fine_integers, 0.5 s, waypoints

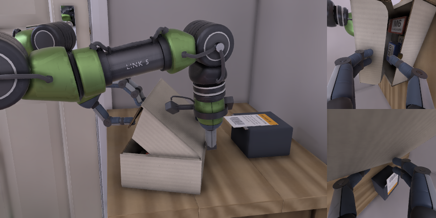R 664 -55 87, 22 67 -71, 7 71 70, 50, tips 0 -34 145, 12 32 147, -12 33 147. L 507 -5 127, 83 -39 -39, -36 16 -92, 37, tips 0 26 144, 12 -27 146, -12 -29 146. Base. Camera 404 -716 377, 22 92 -33, 97 -24 0
66352,-5465,8700,2221,27362,11021,4974,0,-3423,14542,1151,3248,14676,-1152,3274,14652,50748,-468,12704,-11982,18711,-12468,3733,0,2644,14437,1151,-2664,14605,-1151,-2933,14600,0,0,0

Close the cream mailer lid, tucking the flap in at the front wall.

65946,-5301,8723,831,27163,10852,4815,0,-3248,14529,1151,3239,14666,-1151,3309,14658,50530,-381,11574,-12634,19686,-11501,3909,0,2801,14427,1151,-2649,14692,-1152,-2970,14619,-5,7,2
